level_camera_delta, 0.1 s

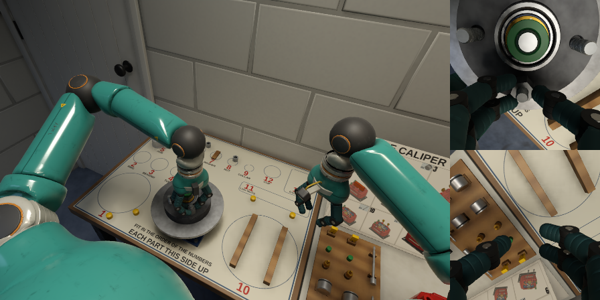R 233 499 333, 0 100 -1, -53 0 85, 28, tips 0 -23 145, 12 22 146, -12 22 146. L -63 579 400, -1 100 0, 92 1 39, 13, tips 0 15 145, 12 -16 146, -12 -14 146. Base. Camera 710, 3 67 74, 100 -5 0

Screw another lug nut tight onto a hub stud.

R500500500500500500501t500501500i500499499m500500500 L500500499499559500487t500492497i500507498m500504499
